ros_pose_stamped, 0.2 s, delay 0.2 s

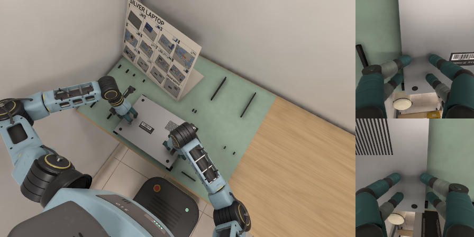R 357 68 43, -9 12 -99, -2 -99 -12, 29, tips 19 -29 131, 19 15 129, -19 28 131, -19 -28 131. L 357 341 42, -9 -12 -99, 1 -99 12, 25, tips 19 29 131, 19 -12 128, -19 -28 131, -19 27 131. Base. Camera 241 -68 916, 25 23 -94, 56 -83 -5
right_pose: {position: {x: 0.3569, y: 0.0682, z: 0.0428}, orientation: {x: -0.997, y: 0.009, z: 0.046, w: 0.059}}
right_gripper: {position: 0.0286}
right_thumb: {thumb_x: 0.0186, thumb_y: -0.0293, thumb_z: 0.1311}
right_index: {index_x: 0.0186, index_y: 0.0155, index_z: 0.1294}
right_middle: {middle_x: -0.0186, middle_y: 0.0276, middle_z: 0.1310}
right_ring: {ring_x: -0.0186, ring_y: -0.0275, ring_z: 0.1311}
left_pose: {position: {x: 0.3575, y: 0.3410, z: 0.0420}, orientation: {x: 0.997, y: 0.003, z: -0.043, w: 0.058}}
left_gripper: {position: 0.0252}
left_thumb: {thumb_x: 0.0186, thumb_y: 0.0290, thumb_z: 0.1311}
left_index: {index_x: 0.0186, index_y: -0.0124, index_z: 0.1280}
left_middle: {middle_x: -0.0186, middle_y: -0.0278, middle_z: 0.1312}
left_ring: {ring_x: -0.0186, ring_y: 0.0272, ring_z: 0.1314}
base: {forward: 0.0000, left: 0.0000, turn_left: 0.000}

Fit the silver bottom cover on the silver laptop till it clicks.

right_pose: {position: {x: 0.3566, y: 0.0543, z: 0.0572}, orientation: {x: -0.997, y: 0.002, z: 0.045, w: 0.062}}
right_gripper: {position: 0.0559}
right_thumb: {thumb_x: 0.0186, thumb_y: -0.0375, thumb_z: 0.1308}
right_index: {index_x: 0.0186, index_y: 0.0355, index_z: 0.1305}
right_middle: {middle_x: -0.0186, middle_y: 0.0373, middle_z: 0.1307}
right_ring: {ring_x: -0.0186, ring_y: -0.0372, ring_z: 0.1307}
left_pose: {position: {x: 0.3590, y: 0.3534, z: 0.0595}, orientation: {x: 0.997, y: -0.001, z: -0.038, w: 0.060}}
left_gripper: {position: 0.0565}
left_thumb: {thumb_x: 0.0186, thumb_y: 0.0382, thumb_z: 0.1308}
left_index: {index_x: 0.0186, index_y: -0.0360, index_z: 0.1308}
left_middle: {middle_x: -0.0186, middle_y: -0.0374, middle_z: 0.1309}
left_ring: {ring_x: -0.0186, ring_y: 0.0370, ring_z: 0.1311}
